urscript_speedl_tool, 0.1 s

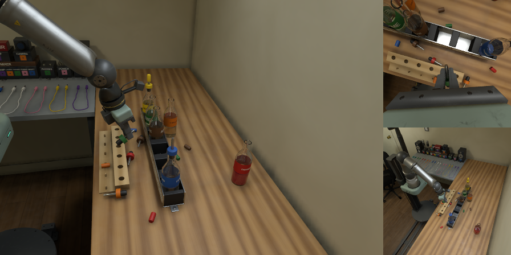R -161 491 713, 24 96 17, 60 -1 -80, 8. Base. Camera 655, 5 53 85, 100 -9 0

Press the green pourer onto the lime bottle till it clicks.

speedl(in_tool([0.186, -0.159, -0.049, -0.24, 0.69, 0.39]), a=5)
rq_move(255)
set_base([0.000, 0.000, 0.00])
